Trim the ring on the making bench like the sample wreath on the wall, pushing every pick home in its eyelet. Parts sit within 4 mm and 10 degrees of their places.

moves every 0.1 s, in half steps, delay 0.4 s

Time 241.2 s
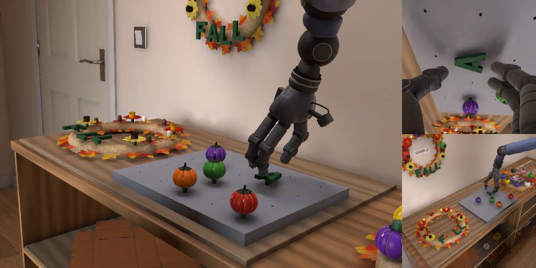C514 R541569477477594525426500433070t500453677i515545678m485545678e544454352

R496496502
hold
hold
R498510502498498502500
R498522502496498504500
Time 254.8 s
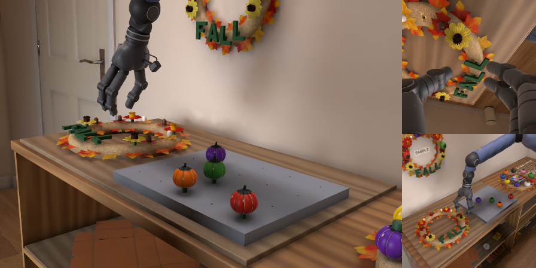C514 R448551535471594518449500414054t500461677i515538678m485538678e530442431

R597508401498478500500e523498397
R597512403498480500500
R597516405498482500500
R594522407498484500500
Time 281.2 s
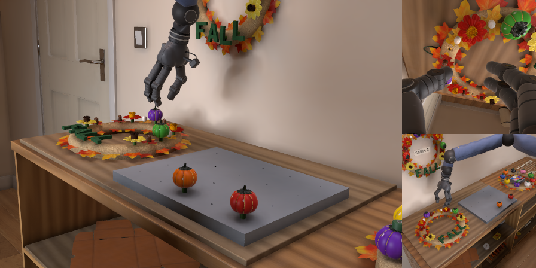C514 R472552575474594522441503419055t500461676i515538678m485538678e516444454

R523500361494500498500e543494394
R521502365494502498500e541502390
R523504363494502498500e536506386
R523506363e530504382
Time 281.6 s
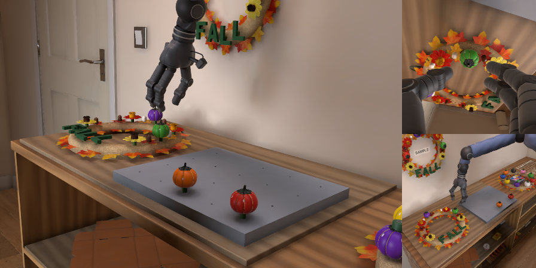C514 R477550545476595521441502419055t500461676i515538678m485538678e531443430

R523508363494500498500
R523512361
R521514363494500498500
R523520365
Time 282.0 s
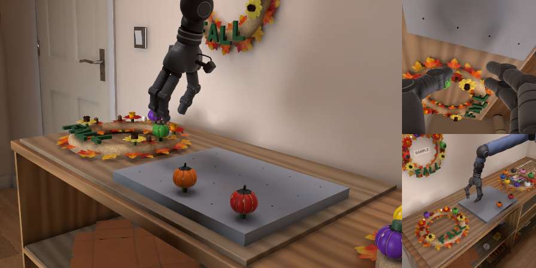C514 R483551516478596519440502420055t500461676i515538678m485538678e540442405

R520524373496502498500e502520378
R518530387496502498500
R514532411
R509534439
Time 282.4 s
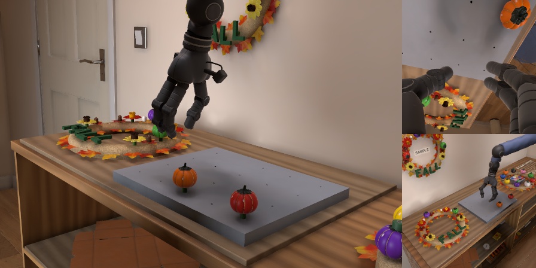C514 R488554487480596517439501420055t500461676i515538678m485538678e545445377

R504532464
R501518486
R498506496498500498500
hold
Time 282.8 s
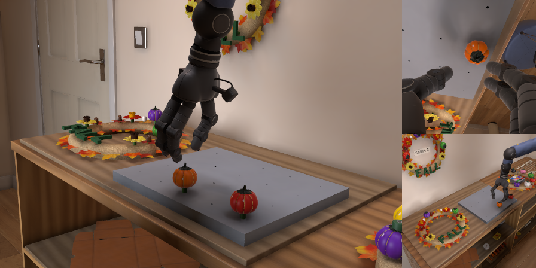C514 R492561464481597516439501421055t500461676i515538678m485538678e544450354

hold
hold
hold
R498496500
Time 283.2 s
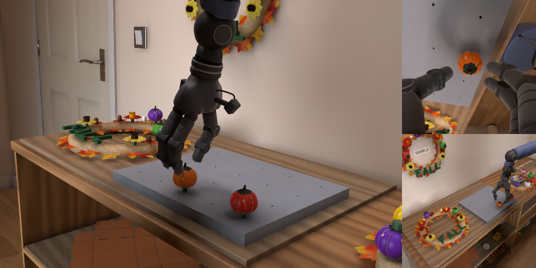C514 R493564462481597515439500421055t500461676i515538678m485538678e544452350

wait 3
R498510500500500502500
R498524500
R498532500
R498530500500500500500
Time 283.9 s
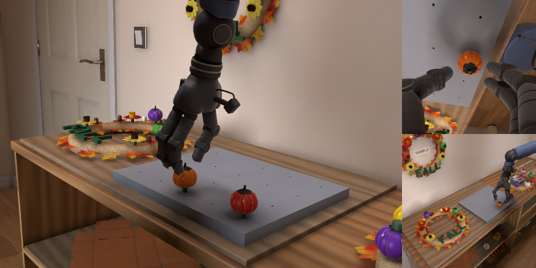C514 R493564462481597515439500421055t500461676i515538678m485538678e544452351

R498522498
R498512498
hold
hold
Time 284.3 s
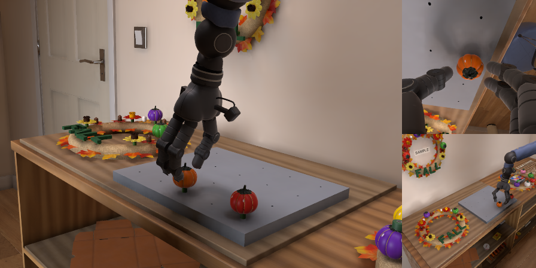C514 R493569462480597515439499421055t500461676i515538678m485538678e544454352

R496498500
hold
hold
hold
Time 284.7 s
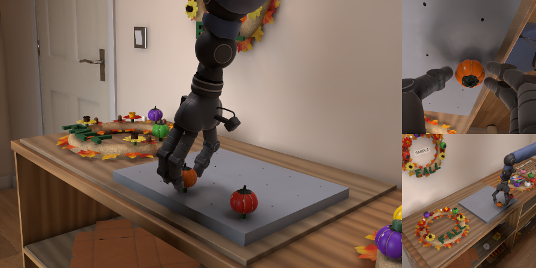C514 R493573462480597515439499421055t500461676i515538678m485538678e544455352

Rt500504500i500495500m500492500
Rm500490500
Rt500505500m500495500
Rt500505500i500495500m500496500
Rt500499500i500495500m500501500
Rt500500501i500499500m500499500
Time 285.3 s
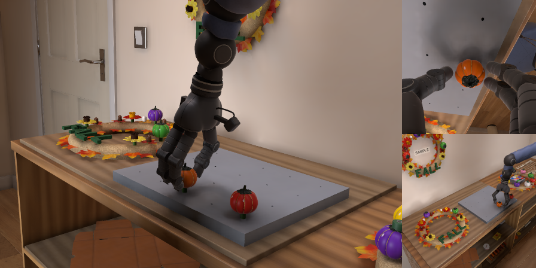C514 R493573462480597515439499421053t500462676i515538678m485537678e544455352

Rt500503499m500497499
Rt500507498i500499499m500496499
Rt500506498i500498499
Rt500505499i500497499m500496499
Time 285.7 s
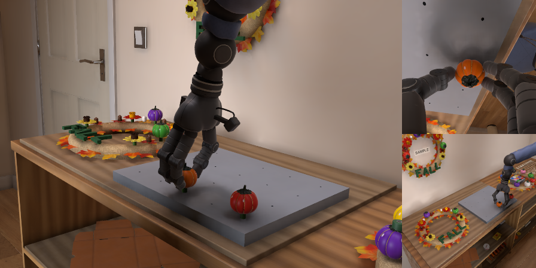C514 R493573462480597515439499421044t500465677i515532678m485532678e544455352

R498490500m500495499e500494496
R498480498e498488496
R496468500i500497500
R496462500
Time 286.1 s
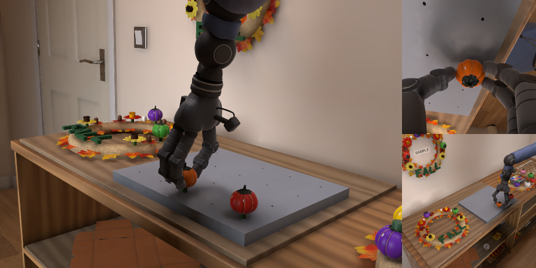C514 R493573462480597515439499421042t500467676i515532678m485532678e544455352

R496456506
R495450520
R490448549
R486450585
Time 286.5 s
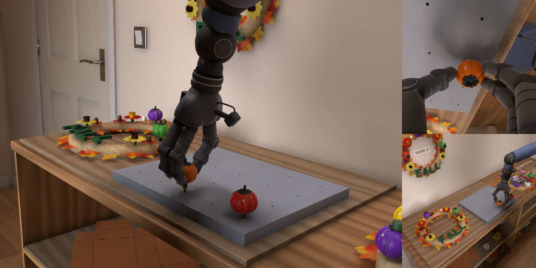C514 R493569462480597515439499421041t500467676i515531677m485531678e544453352

R484454615e503466612
R480464629500498500500e496466628
R481470635e490472631
R480476633500498498500
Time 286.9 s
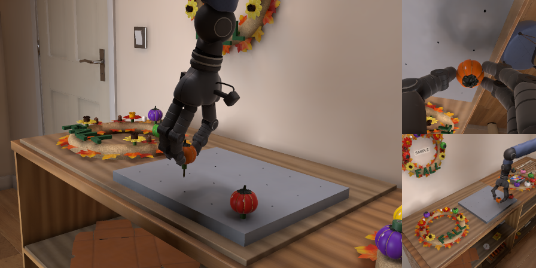C514 R492560467480597515439500421040t500468676i515531678m485531678e545450355

R481480637502498498500
R481486637
R481490637e466492624
R481492637502498498500e458492626
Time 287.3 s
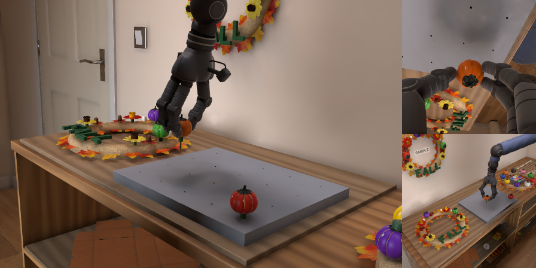C514 R489553493479597514439498420040t500468676i515530678m485530678e544443383

R481494637e452496624
R481498637t500504499i500497499m500496499
R481500637504500498500
R481504637
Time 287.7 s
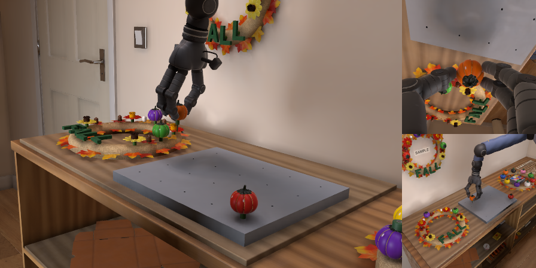C514 R486550523479597513440498420040t500468676i515530678m485530678e538440411

R483510637502498498500i500498500
R482514633e416512616
R484518619
R487522603504500496500
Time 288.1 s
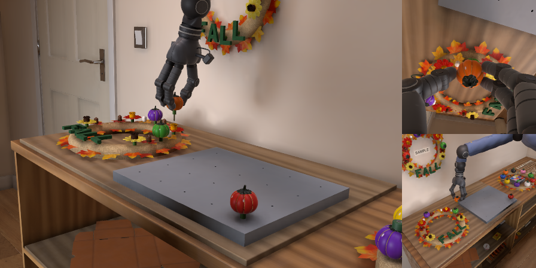C514 R482550553479597513442498419039t500468676i515530677m485530678e526440438

R492528574
R494530546
R499524522
R500512506
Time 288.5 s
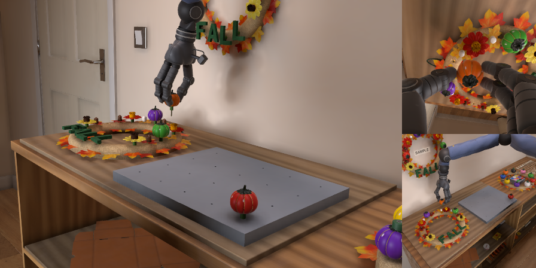C514 R478553581479597512443498418039t500468676i515530678m485530678e508442464

hold
hold
hold
R500506498498500498500
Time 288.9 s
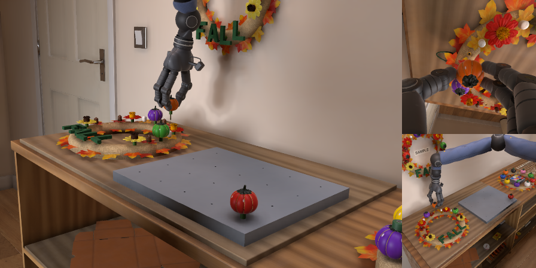C514 R476560593480597513443499418039t500468676i515530678m485530678e498447474

R502516496496500498500
R500518496
R498512498
R496508498
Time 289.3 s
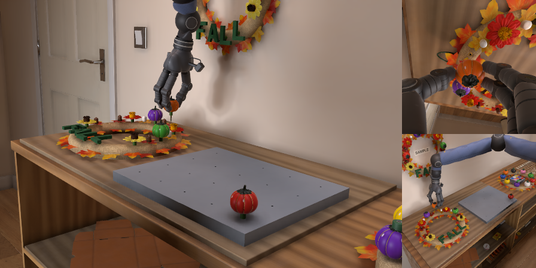C514 R476560593480597514443500418041t500467676i515531678m485531678e498447474

R494508498
R494510500
R496510500
hold
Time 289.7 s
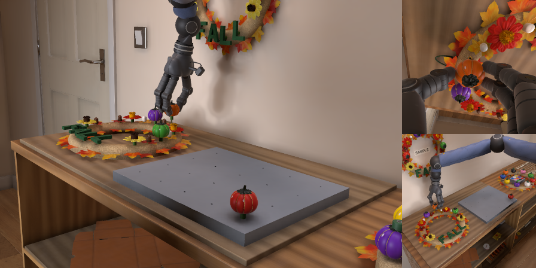C514 R477564593481597512443499418042t500467676i515531678m485531678e497449475

hold
R498506498
R498512500
hold
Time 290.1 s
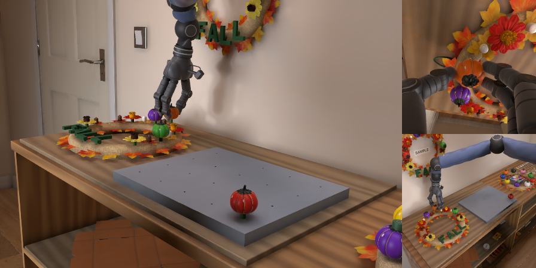C514 R477567593481597512443499418042t500466676i515531678m485531678e496451476

R496506500
hold
hold
hold
